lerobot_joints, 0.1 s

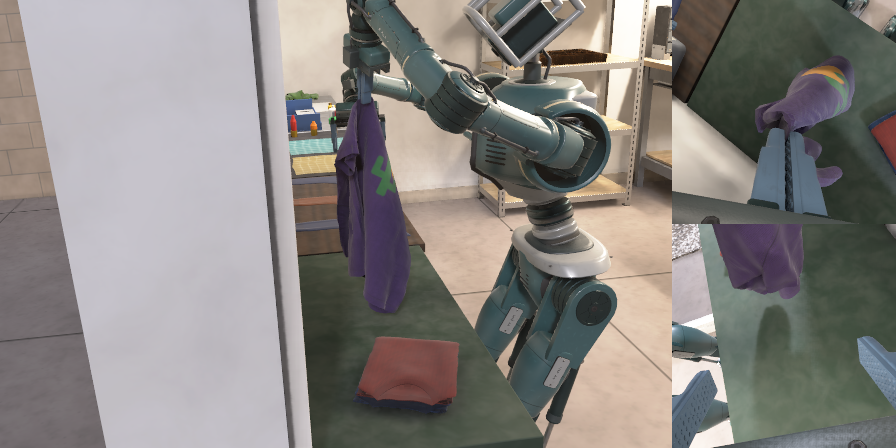R joints 73 79 -56 116 126 -74 -45, 385 -231 1138, 10 70 -71, 99 -14 0, 110. L joints 115 25 -69 84 119 -105 -88, 414 52 1311, 1 -32 -95, -34 89 -31, 2. Torso joints 434. Base. Camera 654 1480 1555, -11 -93 -34, -99 13 -5
{"right_j1.pos": 72.9, "right_j2.pos": 79.5, "right_j3.pos": -56.0, "right_j4.pos": 116.2, "right_j5.pos": 126.4, "right_j6.pos": -74.5, "right_j7.pos": -45.0, "right_grip.pos": 100, "left_j1.pos": 115.3, "left_j2.pos": 25.4, "left_j3.pos": -68.5, "left_j4.pos": 83.7, "left_j5.pos": 119.0, "left_j6.pos": -104.7, "left_j7.pos": -88.1, "left_grip.pos": 2, "t1.pos": 434.4, "forward.pos": 0.0, "left.pos": 0.0, "turn_left.pos": 0.0}

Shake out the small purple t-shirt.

{"right_j1.pos": 73.0, "right_j2.pos": 79.3, "right_j3.pos": -56.0, "right_j4.pos": 116.1, "right_j5.pos": 126.4, "right_j6.pos": -74.7, "right_j7.pos": -44.9, "right_grip.pos": 100, "left_j1.pos": 116.4, "left_j2.pos": 25.6, "left_j3.pos": -70.1, "left_j4.pos": 84.5, "left_j5.pos": 118.4, "left_j6.pos": -104.5, "left_j7.pos": -96.8, "left_grip.pos": 0, "t1.pos": 433.1, "forward.pos": -0.1, "left.pos": 0.1, "turn_left.pos": 0.0}
